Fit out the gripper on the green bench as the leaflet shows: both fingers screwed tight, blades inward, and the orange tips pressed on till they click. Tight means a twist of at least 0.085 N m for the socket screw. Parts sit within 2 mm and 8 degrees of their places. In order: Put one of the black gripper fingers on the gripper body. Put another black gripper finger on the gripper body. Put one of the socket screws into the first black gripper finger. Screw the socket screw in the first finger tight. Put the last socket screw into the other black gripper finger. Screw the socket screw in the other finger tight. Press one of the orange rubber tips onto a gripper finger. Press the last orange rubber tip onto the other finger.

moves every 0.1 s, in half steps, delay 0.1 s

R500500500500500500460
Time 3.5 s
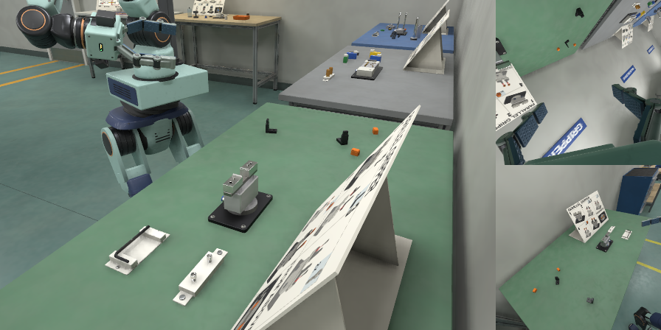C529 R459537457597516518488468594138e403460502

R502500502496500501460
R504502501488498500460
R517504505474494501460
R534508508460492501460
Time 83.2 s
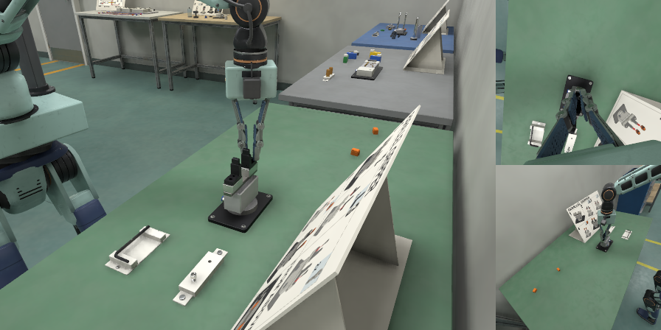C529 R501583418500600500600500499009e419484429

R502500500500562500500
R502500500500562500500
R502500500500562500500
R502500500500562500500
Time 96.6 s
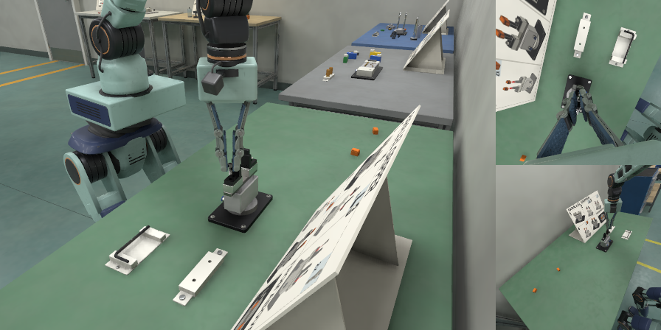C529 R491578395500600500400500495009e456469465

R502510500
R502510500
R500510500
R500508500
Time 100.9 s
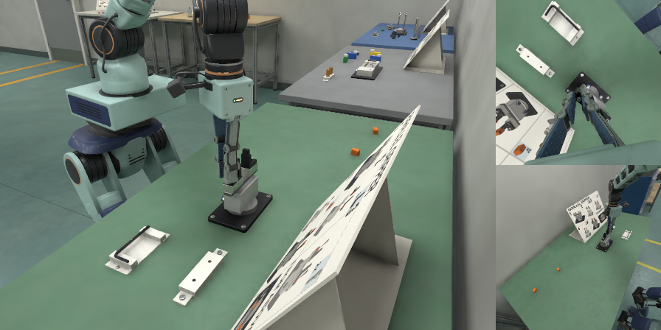C529 R490584396500600500435500576015e462472468

R507500495502388500500
R508500497500390500500
R508500499500390500500
R506500501500406500492
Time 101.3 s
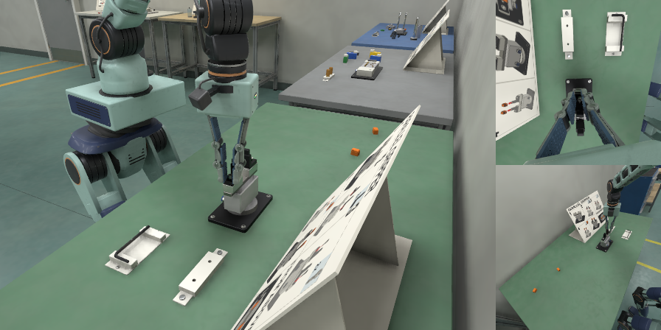C529 R491584395500600500400500503015e457471464

R502500500500478500500
R494500501500560500500
R494500503500596500500
R494500503500604500500
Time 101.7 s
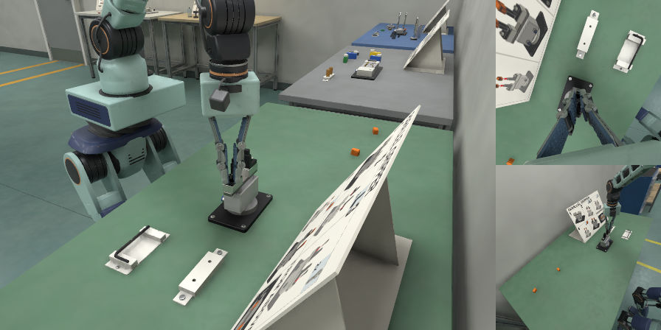C529 R491584395500600500400500505009e458471465

R495500505500604500497e528508521
R495500507500606500500
R497500507498604500500
R499500506498596500500
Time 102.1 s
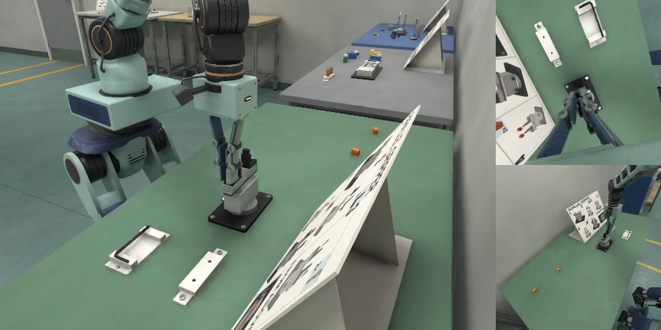C529 R490584395500600500433500574009e463472469

R501500506500562500500
hold
hold
hold
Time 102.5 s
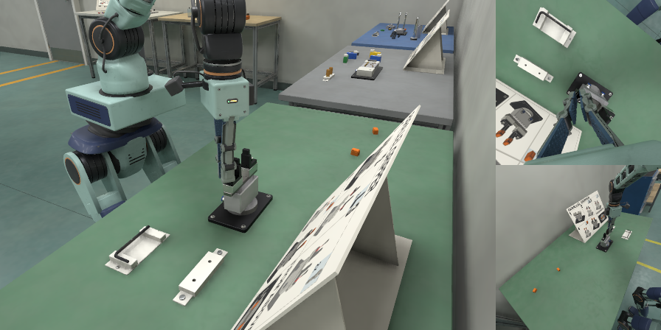C529 R489584396500600500464500593009e465473471

R504500499500456500506
R505500495502412500500
R507500495502394500500
R505500495500394500500
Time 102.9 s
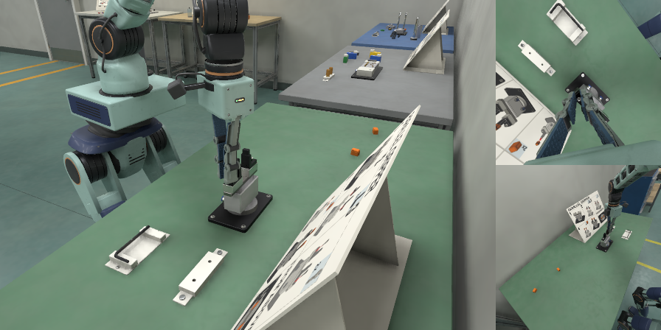C529 R490584396500600500429500571015e462472467

R506498497500396500500
R508498497500398500500
R508500499502396500500
R506500501502412500492
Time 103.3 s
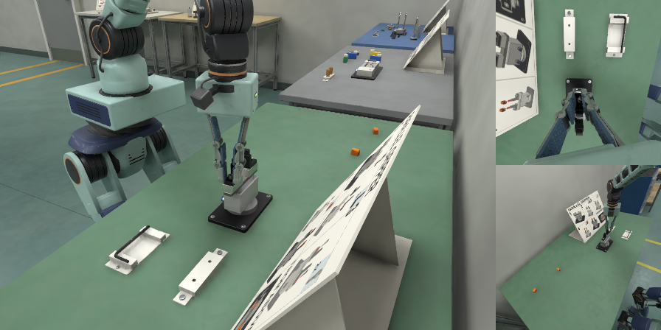C529 R492584395500600500400500499015e457471463

R500500500500488500500
R496500501500568500500
R494500501500604500500e526508522
R492500503498610500500
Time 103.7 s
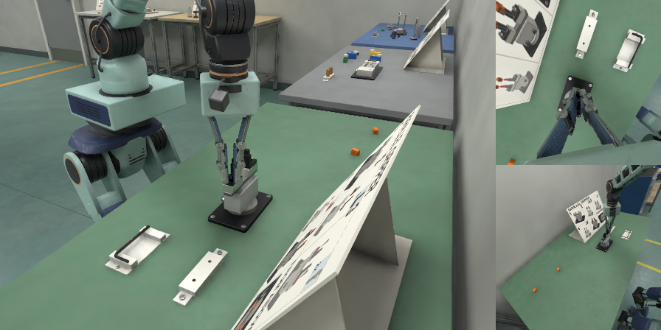C529 R491584395500600500400500508009e459471465

R495500505498610500497
R495500505500610500500
R497500507500610500500
R499500506498594502506
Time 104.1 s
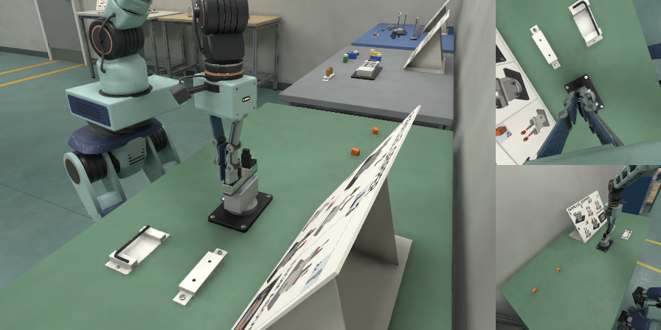C529 R490584396500600500439500579009e464473469

R502500502500518502500
R501500496500434500500
R501500492500396500500
R503500495502390500500
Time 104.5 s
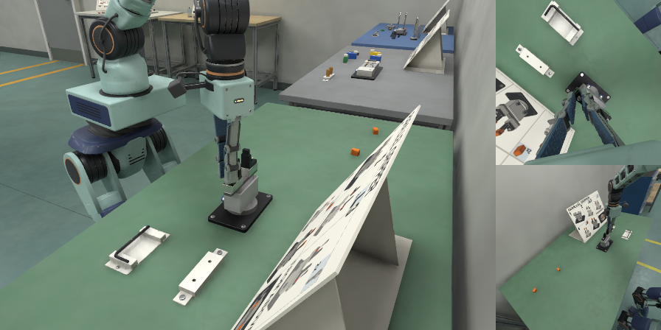C529 R490584396500600500435500576015e462472468

R508500497502390500500
R508498497500390500500
R508500499500390500500
R508500501502406500492
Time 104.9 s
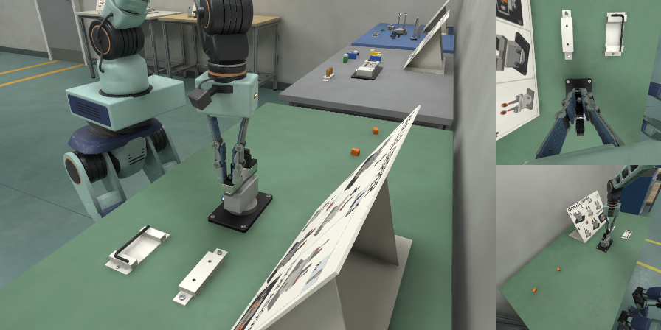C529 R491583395499600500400499502015e457471464

R502500500502482500500
R494500501500566500500
R494500501498606500500e524504522
R492500503498612500500
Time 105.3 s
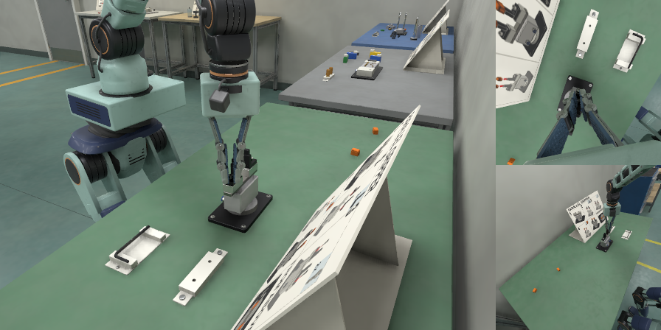C529 R491584395500600500400500507009e459471465

R495500505498610500497
R495500507500610500500
R497500507500612500500
R499498506498594500506
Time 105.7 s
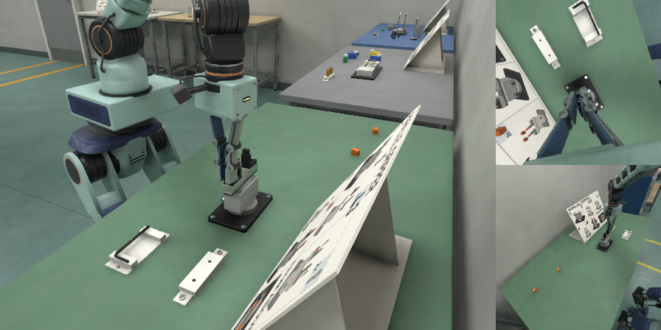C529 R490584396500600500440500580009e464473469

R502498502500516500500
R504500497500432500500
R501502492500396502500e483496483
R505500495502390502500e483496483
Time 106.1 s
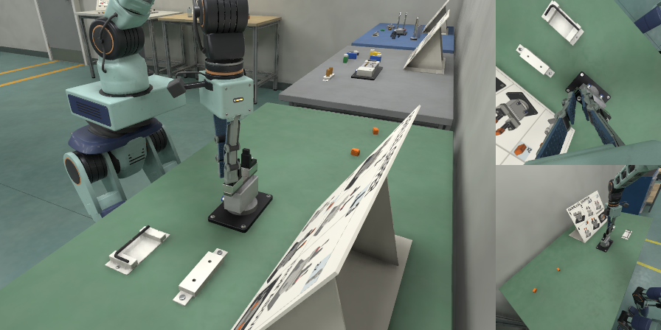C529 R490584396500600500435500576015e462472468

R508498497502390500500
R506498497502390498500
R506500499500390500500
R508502499500406500492
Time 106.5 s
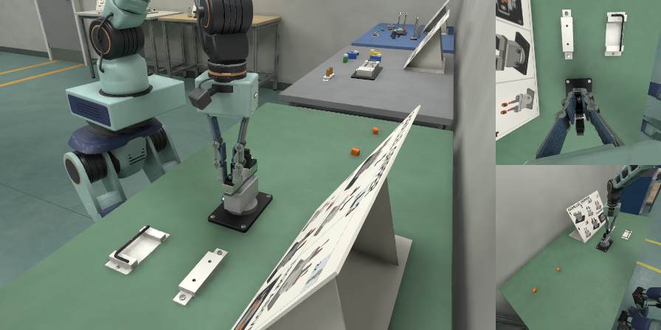C529 R491583395500600500400500501015e457471464

R502500500500480500500
R494500499500562500500
R494498501500598500500
R494498503500604500500
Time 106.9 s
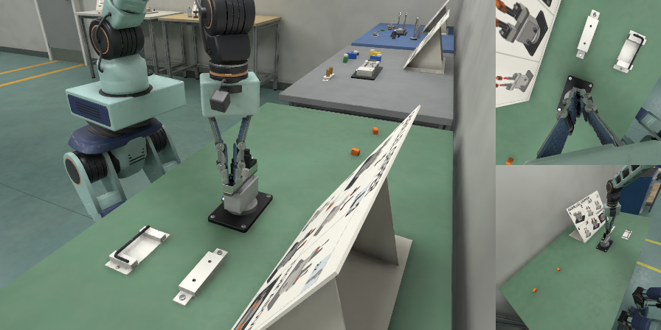C529 R491584395500600500400500505009e458471464

R495498505498604500500
R495498505498604500500
R497498507500602500500e528510523
R497498507500594500500
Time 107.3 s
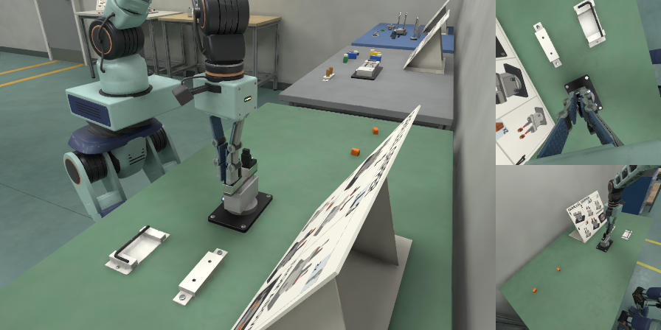C529 R490584395500600500433500574009e463472469

R501498504500560502500
R500498502500520502500
hold
hold
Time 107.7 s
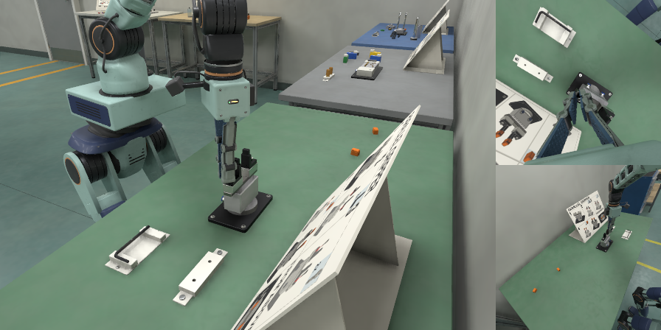C529 R489584396499600500464500593009e466474471

R504498497500456500506
R505498495500412498500
R505498495502396498500
R503500495502396500500
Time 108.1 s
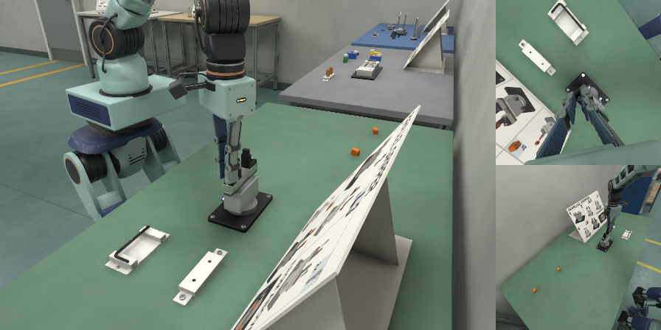C529 R490583396500600500429500570015e462472468

R506500497500398500500
R506500499500398500500
R506500499500396500500
R506500499502412500492
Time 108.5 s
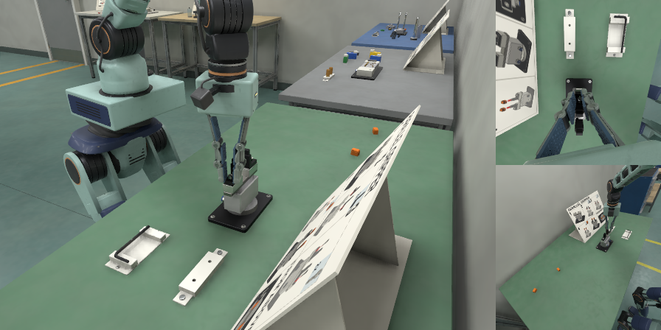C529 R491583395500600500400500499015e457471464

R502500500500488500500
R496500501500568500500
R492500503500604500500
R492500503500612500500
